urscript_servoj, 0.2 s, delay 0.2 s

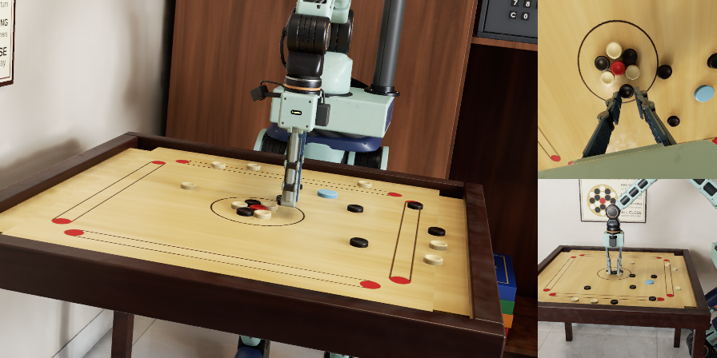R joints -7 43 -3 90 3 47 90, 576 43 43, 0 0 -100, -100 -4 0, 29. Torso joints 203. Base. Camera 1981 273 428, -95 -18 -25, -22 97 11
servoj([-0.1183, 0.7502, -0.0582, 1.5774, 0.0600, 0.8176, 1.5636])
rq_move(202)
set_torso([0.203])
set_base([0.000, 0.000, 0.0000])

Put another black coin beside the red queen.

servoj([-0.1070, 0.7615, -0.0657, 1.5662, 0.0722, 0.8098, 1.5771])
rq_move(210)
set_base([0.000, 0.000, 0.0002])
